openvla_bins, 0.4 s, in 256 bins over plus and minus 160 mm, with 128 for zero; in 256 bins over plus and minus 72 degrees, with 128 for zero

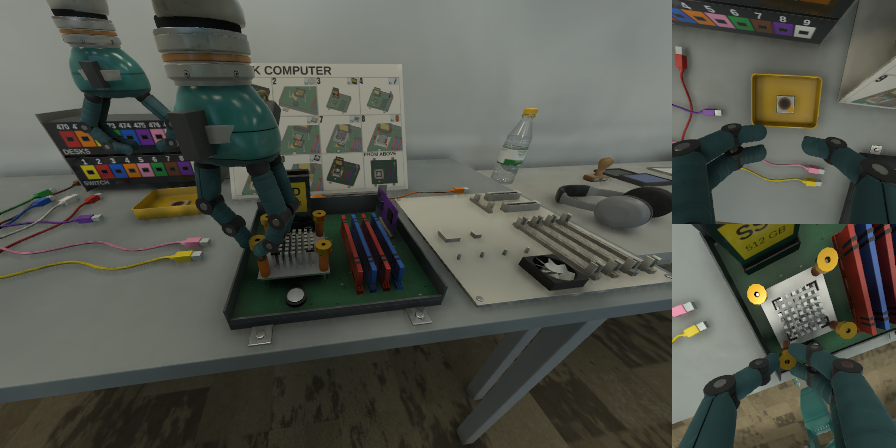R -92 15 253, 0 83 55, 97 13 -19, 8, tips 0 -12 145, 12 13 146, -12 13 146. L -337 -131 402, -3 79 61, 98 -10 17, 33, tips 0 26 130, 12 -24 131, -12 -25 131. Base. Head -8 33. Camera 234, 0 -84 -54

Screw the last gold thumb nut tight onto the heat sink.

127 135 133 128 129 129 0 128 128 128 128 128 128 128 128 128 128 128 128 128 128 128 67 128 128 128 128 128 128 128 128 128 128 128 128 128 128
